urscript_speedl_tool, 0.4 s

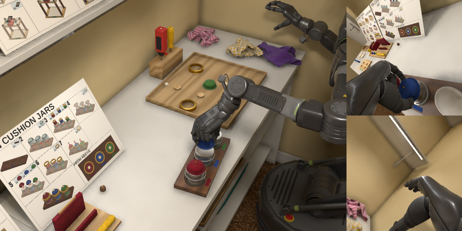R 467 842 1788, -70 41 59, -43 -90 11, 96, tips 15 -12 123, 21 106 124, 4 106 125, -13 107 122, -28 104 102. L 104 907 1002, 0 100 0, 95 0 33, 30, tips 14 -16 124, 15 -77 125, 6 -44 66, -10 -42 59, -22 -41 54. Base. Camera 1025, 0 63 78, 100 0 0

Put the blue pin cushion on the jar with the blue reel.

speedl(in_tool([0.000, 0.000, 0.000, 0.00, 0.00, 0.00]), a=5) # right
rq_move(0) # right
set_thumb([0.000, 0.000, 0.000]) # right
set_index([0.000, 0.000, 0.000]) # right
set_middle([0.000, 0.000, 0.000]) # right
set_ring([0.000, 0.000, 0.000]) # right
set_little([0.000, 0.000, 0.000]) # right
speedl(in_tool([0.002, -0.002, 0.062, 0.00, 0.00, 0.00]), a=5) # left
rq_move(215) # left
set_thumb([0.000, 0.000, 0.000]) # left
set_index([0.000, 0.000, 0.000]) # left
set_middle([0.000, 0.000, 0.000]) # left
set_ring([0.000, 0.000, 0.000]) # left
set_little([0.000, 0.000, 0.000]) # left
set_base([0.000, 0.000, 0.000])
